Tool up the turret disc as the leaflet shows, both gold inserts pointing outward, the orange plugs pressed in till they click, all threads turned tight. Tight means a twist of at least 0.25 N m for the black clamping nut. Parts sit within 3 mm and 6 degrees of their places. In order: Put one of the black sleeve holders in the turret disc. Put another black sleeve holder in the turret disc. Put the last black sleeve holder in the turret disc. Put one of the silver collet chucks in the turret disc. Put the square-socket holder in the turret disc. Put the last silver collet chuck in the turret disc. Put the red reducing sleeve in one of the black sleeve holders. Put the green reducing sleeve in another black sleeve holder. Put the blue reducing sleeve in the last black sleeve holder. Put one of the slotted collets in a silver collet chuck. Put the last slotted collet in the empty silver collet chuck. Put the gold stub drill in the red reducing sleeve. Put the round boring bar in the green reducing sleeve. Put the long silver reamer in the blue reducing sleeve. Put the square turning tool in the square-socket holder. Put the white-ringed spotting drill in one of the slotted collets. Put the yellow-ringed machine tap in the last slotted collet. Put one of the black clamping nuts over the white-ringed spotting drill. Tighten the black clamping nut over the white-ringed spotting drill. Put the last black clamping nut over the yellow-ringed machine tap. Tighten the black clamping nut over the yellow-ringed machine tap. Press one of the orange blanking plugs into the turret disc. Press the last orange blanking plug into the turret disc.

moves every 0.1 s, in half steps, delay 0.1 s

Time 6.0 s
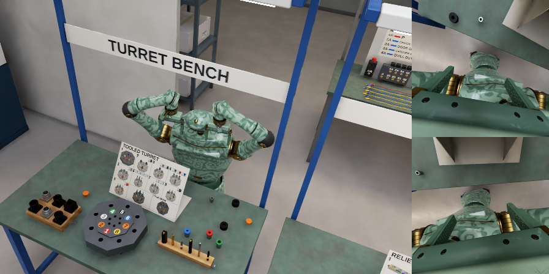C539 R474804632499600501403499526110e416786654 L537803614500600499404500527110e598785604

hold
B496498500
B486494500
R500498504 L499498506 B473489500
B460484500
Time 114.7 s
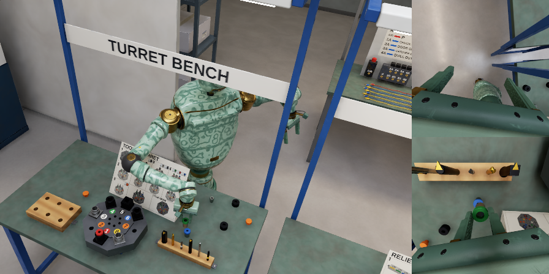C539 R495846517500600499402501520033e429782548 L641799625525594477432500426110e649770703

R395458529502508501500
R392458530500508500500
R394460531500508500500
R394460531502508501500
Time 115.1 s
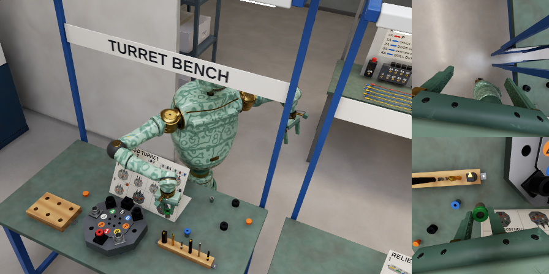C539 R474838523501600499403501525033e412775562 L641799625525594477432500426110e649770703

R394458531502508501500
R394458531502508501500
R392460530502510501500e449476593
R392460530502510501500
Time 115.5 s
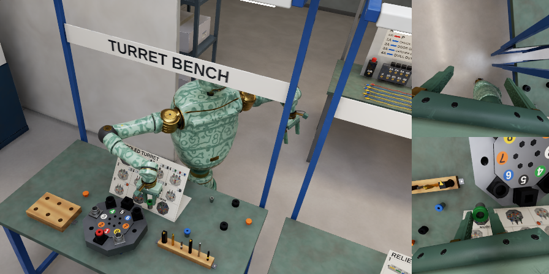C539 R452830529501600500405501531033e400768581 L641799625525594477432500426110e649770703

R394460531499508502500
R394460531499508502500
R394458531502508501500
R392462530502508501500e487492577
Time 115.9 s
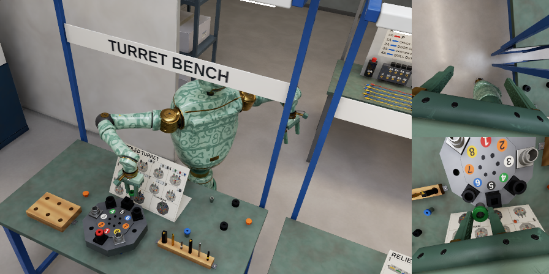C539 R430822535500600500407501537033e395764599 L641799625525594477432500426110e649770703

R391478531502508501500e491500574
R397502530500508500500e495508563
R418536523499508502500e497520541
R447566515499508502500e497528528
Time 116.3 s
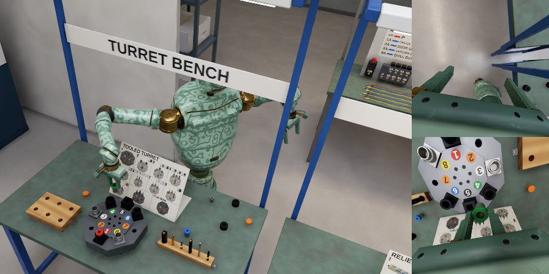C539 R410822541501600500409501542033e394766612 L641799625525594477432500426110e649770703

R474570507e499526506
R490556502500502500500e499518502
R499532502500502500500e500510500
hold
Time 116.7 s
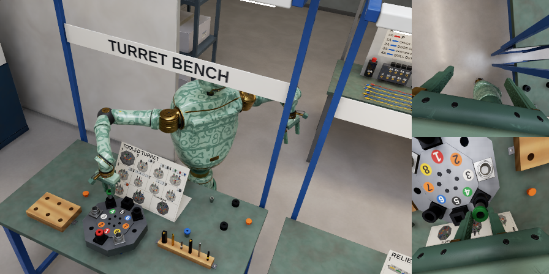C539 R407834542500600500410500544033e393770613 L641799625525594477432500426110e649770703

hold
hold
R496502498
R494506495
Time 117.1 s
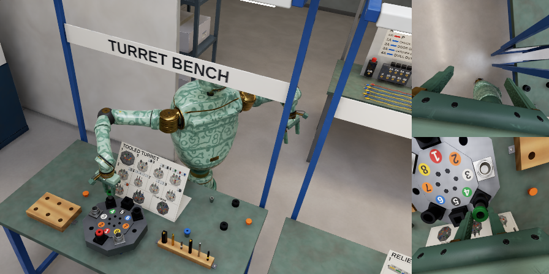C539 R406835542500600500410500545033e393771613 L641799625525594477432500426110e649771703

R496510495
R498512499499500502500
R501516503
R501520503
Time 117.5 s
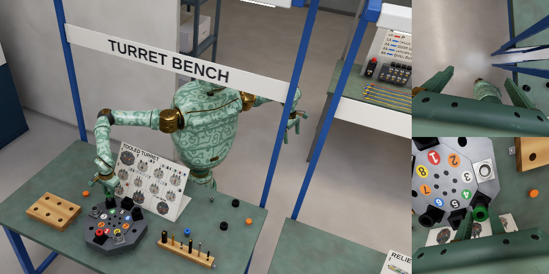C539 R406837541500600500410500545033e393771612 L641799625525594477432500426110e649771703

R500526500
R500528500
R500524500e500512496
R500518500e500514500
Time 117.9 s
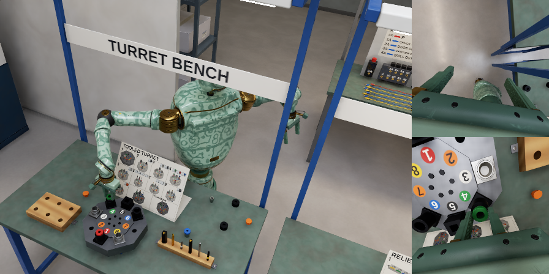C539 R406843541500600500411500545033e393773612 L641799625525594477432500426110e649770703

hold
hold
R500500500
hold
R500500500500500500519
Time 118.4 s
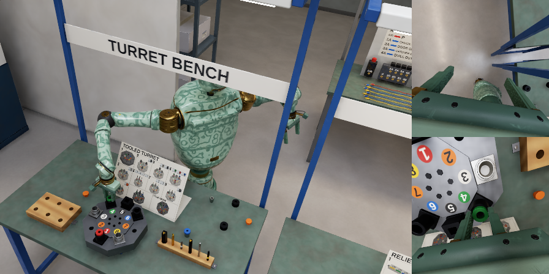C539 R406844541500600500411500545033e393774612 L641799625525594477432500426110e649770703

hold
hold
hold
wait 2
R507472499500498500500
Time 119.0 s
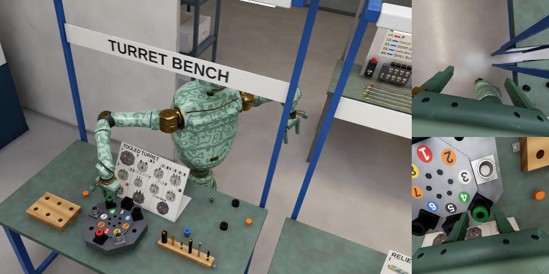C539 R406844541500600500411500545052e393774612 L641799625525594477432500426110e649770703

R521450495500496500500
R554456487500494500500
R585478479501490498500e503494454
R604500473501488498500e505502442
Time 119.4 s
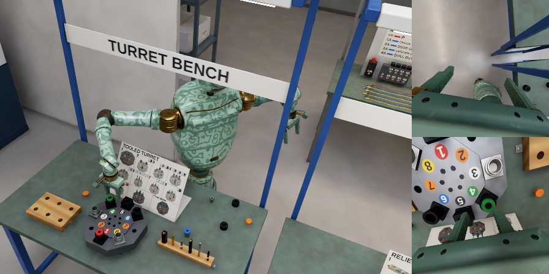C539 R416837539500600500408500540052e394771607 L641799625525594477432500426110e649770703

R608512470500488500500e509506430
R609516473500490500500
R609516473499488497500
R608518475499488497500
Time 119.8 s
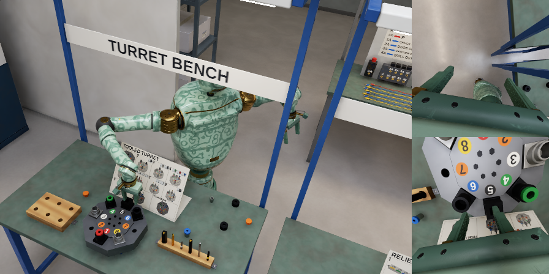C539 R438840533500600500405500533052e396771591 L641799625525594477432500426110e649771703

R609518473500488500500
R610518471500488500500
R610518471501488498500
R609516473499488497500
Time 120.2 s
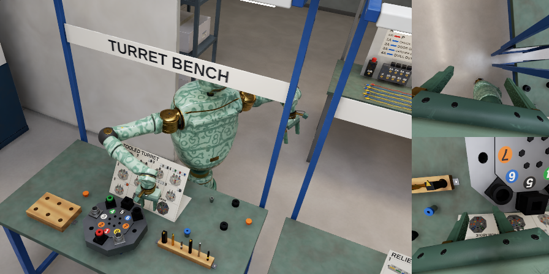C539 R461844527500600500403499524052e405773571 L641799625525594477432500426110e649771703

R608516475498488499500e565508414
R606516474498488499500
R607516472498490499500
R606524474501488498500
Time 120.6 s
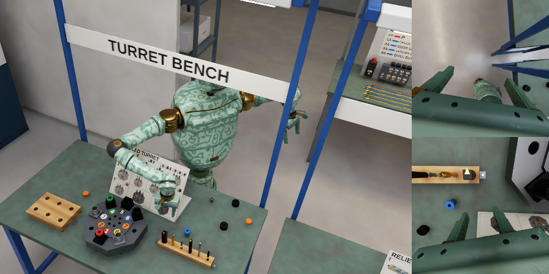C539 R484847522499600500401499516052e421775554 L641799625525594477432500426110e649770703

R601532474501488498500
R585548479498490499500
R566560482498490499500
R537560490498492499500
